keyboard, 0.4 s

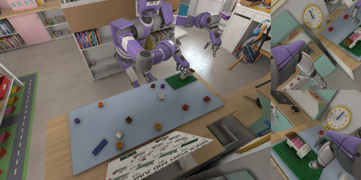R 309 650 702, 1 100 1, 68 0 -73, 51, tips 15 13 124, 24 80 125, 6 79 125, -10 41 63. L 551 592 856, 0 100 0, -26 0 97, 71, tips 15 12 123, 15 -104 124, 6 -44 74, -10 -41 66. Base. Camera 753, -4 77 64, 100 5 0

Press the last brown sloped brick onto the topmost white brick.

R> a30 f2 s7 q16 x1 thumb 0 1 0 middle 1 1 0 ring 0 0 1
